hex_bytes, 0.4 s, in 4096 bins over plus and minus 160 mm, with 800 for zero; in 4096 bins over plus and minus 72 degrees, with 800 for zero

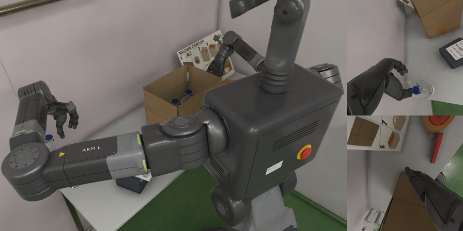R 115 724 1162, -85 29 -43, 26 96 13, 28, tips 55 104 74, 26 141 100, 4 154 102, -18 145 97, -40 123 85. L -390 681 748, -11 99 -11, -25 -13 -96, 47, tips 15 -15 124, 24 -78 125, 6 -78 126, -10 -40 66, -21 -39 60. Base. Camera 1705, -1 64 77, 100 2 0

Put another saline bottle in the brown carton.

800800800800800800B3D8008008007FD8017FF8008008008008008008008008007288CAA377FD7FF7DE812800800800800800800800800800800800800800800800800800800
